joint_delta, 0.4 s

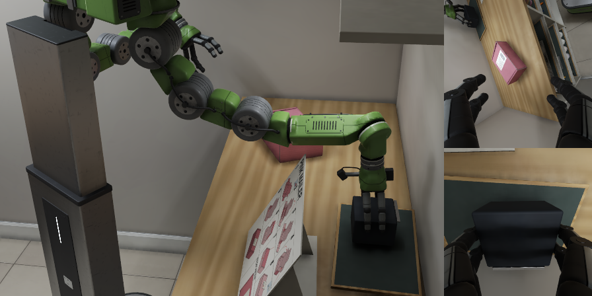R joints 60 32 29 35 37 -111 -61, 381 -707 951, 6 -7 -100, 80 60 1, 113, tips 18 -65 147, 18 64 147, -18 64 147, -18 -65 148. L joints 14 2 76 31 96 -132 -34, 582 131 1115, 13 -70 -70, -6 70 -71, 110, tips 18 63 146, 18 -63 147, -18 -62 146, -18 62 146. Torso joints 813. Base. Camera -886 -1420 1931, 62 62 -48, 70 -71 -3

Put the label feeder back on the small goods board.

R517553453463466548531485t500540500i500438493m500439494r500560494 L503500499499502498498499t500500500i500500500m500500500r500500500 B500500500
